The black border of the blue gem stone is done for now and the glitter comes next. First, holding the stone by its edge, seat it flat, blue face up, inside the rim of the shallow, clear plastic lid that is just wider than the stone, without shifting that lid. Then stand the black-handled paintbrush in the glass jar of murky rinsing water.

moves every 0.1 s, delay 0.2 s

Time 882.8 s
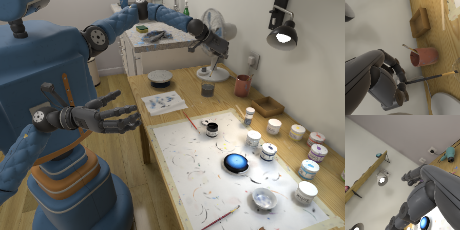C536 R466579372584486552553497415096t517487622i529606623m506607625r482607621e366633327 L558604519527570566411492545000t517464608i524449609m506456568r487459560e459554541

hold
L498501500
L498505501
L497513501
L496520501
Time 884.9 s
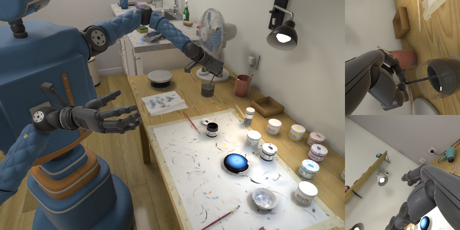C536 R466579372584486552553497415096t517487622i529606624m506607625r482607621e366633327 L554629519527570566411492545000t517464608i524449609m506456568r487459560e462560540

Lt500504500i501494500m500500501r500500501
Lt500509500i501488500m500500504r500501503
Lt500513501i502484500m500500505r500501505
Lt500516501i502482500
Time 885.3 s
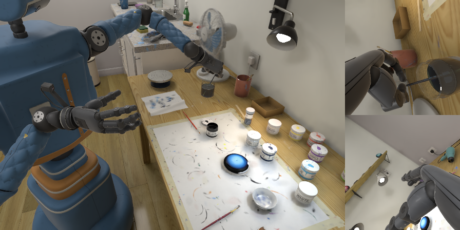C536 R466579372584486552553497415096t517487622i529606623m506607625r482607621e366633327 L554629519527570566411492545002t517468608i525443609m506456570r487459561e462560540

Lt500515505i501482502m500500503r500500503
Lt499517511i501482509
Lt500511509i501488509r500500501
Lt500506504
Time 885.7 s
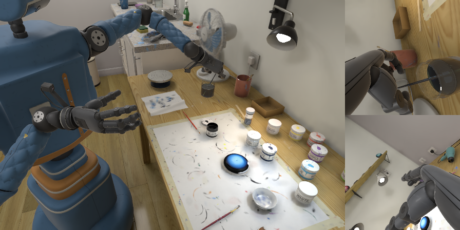C536 R466579372584486552553497415096t517487622i529606624m506607625r482607621e366633327 L554629519527570566411492545031t517486613i527421613m506456574r487460566e462560540

hold
hold
L498497499
L497494496
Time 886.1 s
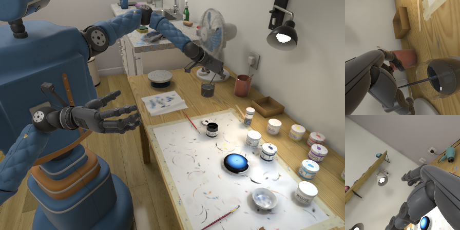C536 R466579372584486552553497415096t517487622i529606623m506607625r482607621e366633327 L554629519527570566411492545040t517492617i527415619m506456575r487460566e462560540

L494488491
L491482485
L488475481
L485470477
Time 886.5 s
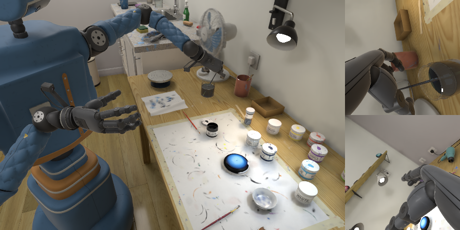C536 R466579372584486552553497415096t517487622i529606624m506607625r482607621e366633327 L552625515527570566411492545040t517492617i527415619m506456575r487460566e461558540

L482467475
L479466476
L479468480
L481473484
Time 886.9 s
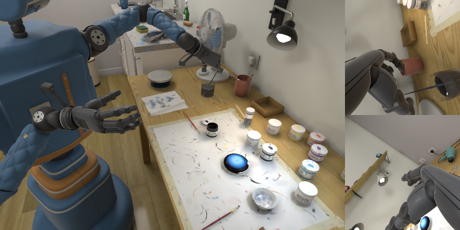C536 R466579372584486552553497415096t517487622i529606624m506607625r482607621e366633327 L545612504527570566411493545040t517492617i527415619m506456575r487460566e460555540

L485480489
L490486493
L494492496
hold
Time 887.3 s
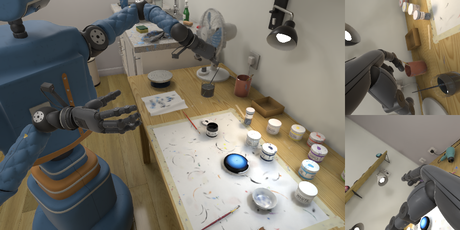C536 R466579372584486552553497415096t517487622i529606624m506607625r482607621e366633328 L539603499527570566411493545040t517492617i527415619m506456575r487460566e459554541

hold
hold
hold
hold
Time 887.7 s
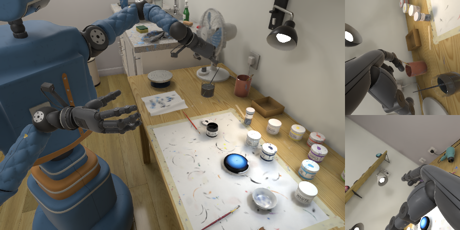C536 R466579372584486552553497415096t517487622i529606623m506607625r482607621e366633328 L539602498527570566411492545040t517492617i527415619m506456575r487460566e459554541

hold
hold
hold
hold
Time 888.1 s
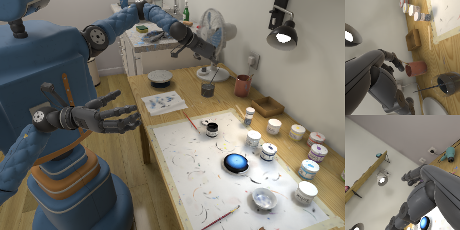C536 R466579372584486552553497415096t517487622i529606623m506607625r482607621e366633328 L539602499527570566411492545040t517492617i527415619m506456575r487460566e459554541

hold
hold
hold
hold
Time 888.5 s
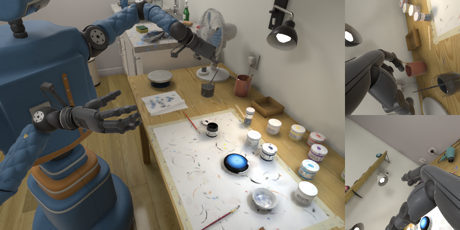C536 R466579372584486552553497415096t517487622i529606623m506607625r482607621e366633328 L539602499527570566411492545040t517492617i527415619m506456575r487460566e459554541

hold
hold
hold
hold
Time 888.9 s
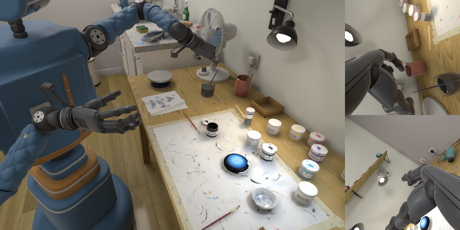C536 R466579372584486552553497415096t517487622i529606623m506607625r482607621e366633327 L539602499527570566411492545040t517492617i527415619m506456575r487460566e459554541

done
